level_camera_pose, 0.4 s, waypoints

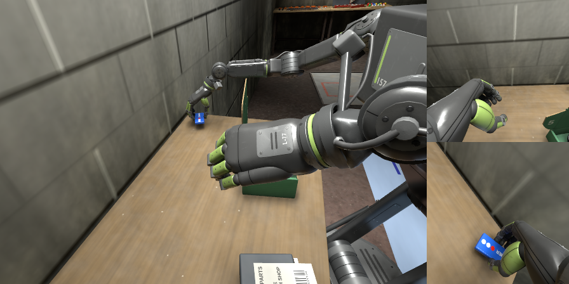R -99 514 966, -1 100 -1, -99 -1 -10, 37, tips 15 20 124, 21 72 125, 4 72 125, -12 69 121, -28 69 109. L 30 241 297, -13 81 57, 99 14 1, 30, tips 15 -24 124, 21 -69 125, 4 -70 125, -12 -71 122, -27 -72 109. Base. Camera 1356, -4 56 83, 100 6 0
R475628491499600499401499490037t500500500i500500500m500500500r500500500l500500500 L508560324487581557599514501030t500500500i500500500m500500500r500500500l500500500 B500500500

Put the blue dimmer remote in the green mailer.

R492607486499600499400499490022t501520495i500487497m500494498r500499500 L508560324487581557599514501031m500501500
